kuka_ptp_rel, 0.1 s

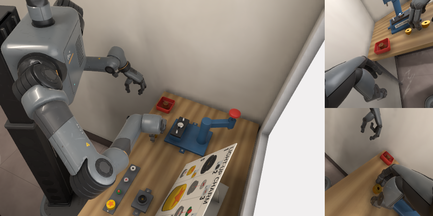R joints 44 57 -82 119 46 -33 8, 423 -32 21, 1 0 -100, 30 95 0, 40, tips 17 18 124, 26 74 125, 6 74 124, -13 40 66. L joints -42 12 -20 141 -7 -67 15, 314 236 44, -10 -1 -99, -99 -5 10, 40, tips 17 -18 123, 26 -75 124, 6 -75 125, -13 -40 67. Torso joints 728. Base. Camera 385 -759 932, 6 70 -71, 100 -2 6

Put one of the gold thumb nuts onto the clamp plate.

R: PTP_REL {A1 -0.02, A2 -0.08, A3 -0.01, A4 -0.08, A5 -0.04, A6 0.01, A7 0.00}
R: GRIP(36.8)
R: SET_thumb({thumb_x 0.0, thumb_y 2.3, thumb_z -0.3})
R: SET_index({index_x -0.2, index_y -1.5, index_z -0.1})
R: SET_middle({middle_x 0.0, middle_y -1.4, middle_z -0.4})
L: GRIP(40.7)
